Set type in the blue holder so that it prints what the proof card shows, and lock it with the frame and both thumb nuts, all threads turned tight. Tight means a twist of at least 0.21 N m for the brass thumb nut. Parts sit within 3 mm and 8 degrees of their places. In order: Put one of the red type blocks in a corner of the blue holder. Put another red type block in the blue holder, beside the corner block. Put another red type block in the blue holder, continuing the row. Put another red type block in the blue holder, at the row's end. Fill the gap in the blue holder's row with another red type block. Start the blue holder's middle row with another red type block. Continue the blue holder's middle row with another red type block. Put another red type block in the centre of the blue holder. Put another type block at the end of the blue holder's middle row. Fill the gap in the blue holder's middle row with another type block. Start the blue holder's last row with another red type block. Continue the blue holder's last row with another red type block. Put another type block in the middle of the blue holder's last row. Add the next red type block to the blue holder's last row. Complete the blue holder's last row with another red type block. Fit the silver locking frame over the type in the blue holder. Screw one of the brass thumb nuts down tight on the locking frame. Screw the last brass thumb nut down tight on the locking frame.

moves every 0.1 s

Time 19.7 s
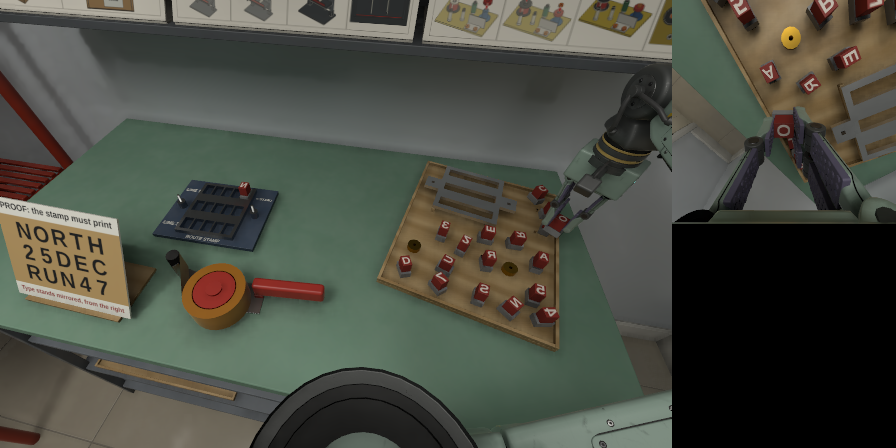C550 R603609349500600500437500578021e589560260 E512549

R447487513500508500500
R436498515499509500500
R435500515499510501500
R436501514500510501500
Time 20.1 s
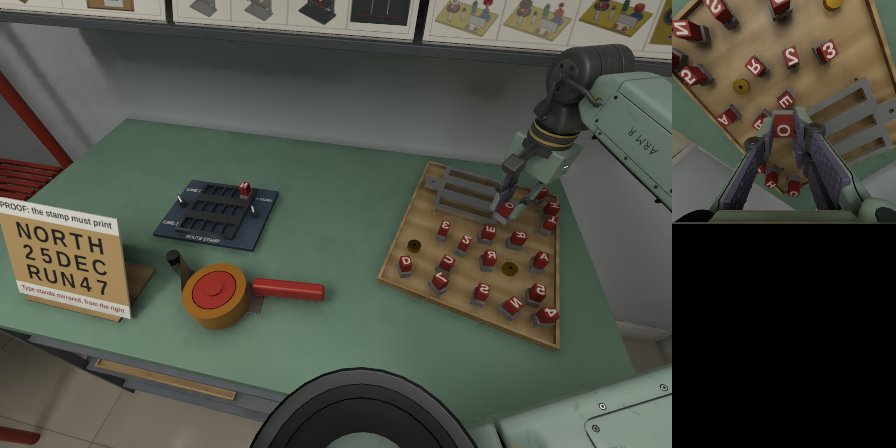C550 R577608355501600499449501586021e587556265 E512549

R436501514500509501500
R434501515500509501500
R435501515500510501500
R435501515500510501500
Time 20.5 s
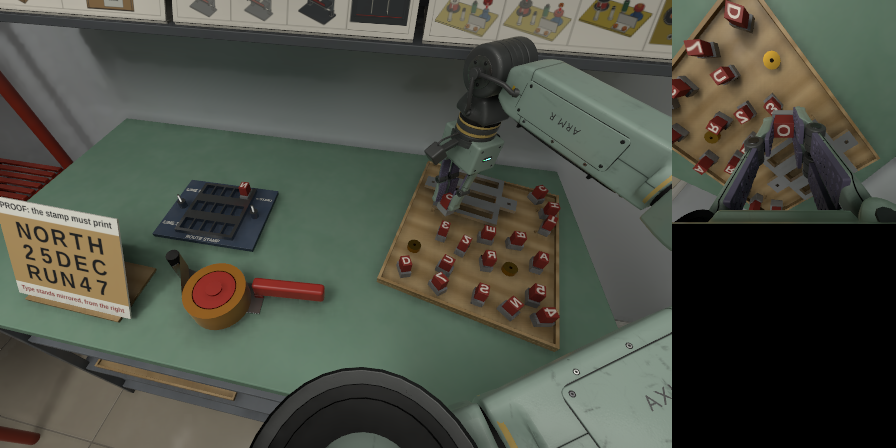C550 R549608361500600499461501592021e583553276 E512549

R434500515500510500500
R436500515501510500500
R435501515501510501500
R436501514500509501500
